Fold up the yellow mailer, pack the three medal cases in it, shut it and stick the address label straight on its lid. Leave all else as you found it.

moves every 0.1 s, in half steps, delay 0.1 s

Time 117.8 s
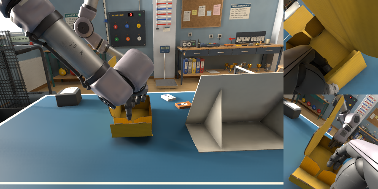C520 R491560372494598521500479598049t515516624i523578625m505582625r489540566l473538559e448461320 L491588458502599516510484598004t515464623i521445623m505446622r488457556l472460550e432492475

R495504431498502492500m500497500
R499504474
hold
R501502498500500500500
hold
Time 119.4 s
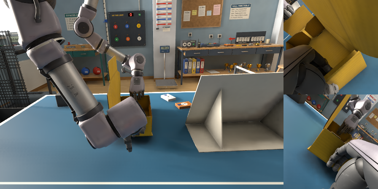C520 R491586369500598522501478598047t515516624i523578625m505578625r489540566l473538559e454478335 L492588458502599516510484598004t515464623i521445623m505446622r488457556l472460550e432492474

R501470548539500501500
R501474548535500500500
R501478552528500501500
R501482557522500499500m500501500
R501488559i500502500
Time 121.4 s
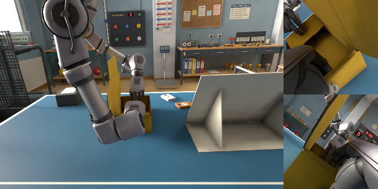C520 R491583403501579562501438579049t515515624i523579625m505579625r489540566l473538559e461491355 L492588458502599516510484598004t515464623i521445624m505446622r488457556l472460550e432492475

R501518510471500501500
R499520509469500500500i500499500
R499522509475500503500r500499505
R500522512484500504500r500498506
R500520512491500504500
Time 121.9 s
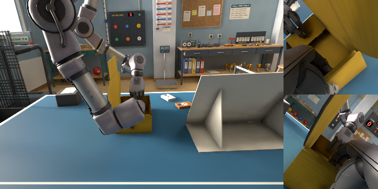C520 R491585404502589545501455589048t515515624i523578625m505578625r488541561l473538559e453487355 L492588458502599516510484598004t515464624i521445624m505446622r488457556l472460550e432492475

R499518509r500498507
Rm500501500r500498507
Rr500498508
hold
Ri500498500m500498500r500500507 Lt504465482i499513495m500510495
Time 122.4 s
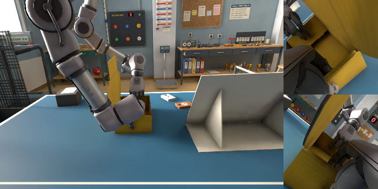C520 R491586405503591541501459591049t515514624i523578625m505578625r489539562l473538559e452486356 L492588458502599516510484598004t515465624i521445624m505447622r488457556l472460550e432492475

R499516506497498505500t500501500i500495500m500495500r500501505 Lt505462479i499514493m500512494
Rm500495500 Lt505461478i499515493
R500516504494500506500i500495500m500495500
R500516504491500504500i500495500m500495500r500500506
R499516502488500504500i500495500m500495500 Lm500512493
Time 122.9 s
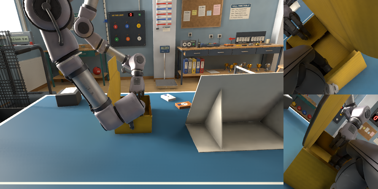C520 R491587405502593537501463593043t515515624i523572625m505572625r489540560l473538559e452486356 L492588458502599516510484598003t515464623i521445623m505446622r488457556l472460550e432492475

R499516502487498506500i500495500m500495500
R498514499487498506500i500495500m500495500
R499514497485500505500i500495500m500495500
R499514497484500504500i499494500m500494500
R499512495482500503500t500499500i499494500m500494500
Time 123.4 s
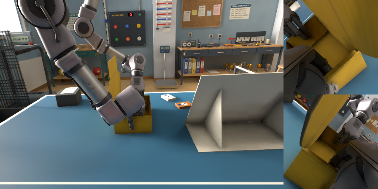C520 R491587404502597526501474597035t515515624i522565626m505565626r489541560l473538559e449484356 L492588458502599516510484598003t515464623i521445623m505446622r488457556l472460550e432492475

R498508492481500505500i499494499m500499499
R498506492481500505500t500510499m500496498r500499506
R498504492481500505500t502528494i499489495m500489494r500500503l500500498
R500504493481500505500t504540487i499482492m500482491r500501500
R498502492479500504500t504534486i498480491m500481490r500501498l500500497
